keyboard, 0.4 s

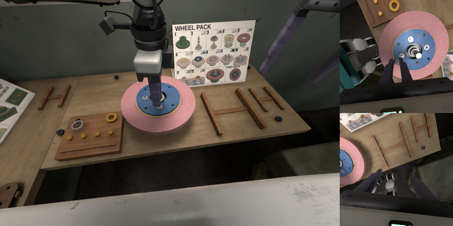R 290 180 256, 0 100 0, 93 0 -36, 96. L -40 286 262, 0 100 -1, 6 1 100, 20. Base. Head -5 54. Camera 482, 0 81 59, 100 0 0

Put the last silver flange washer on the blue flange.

L> d39 f23 w66 q1 x20
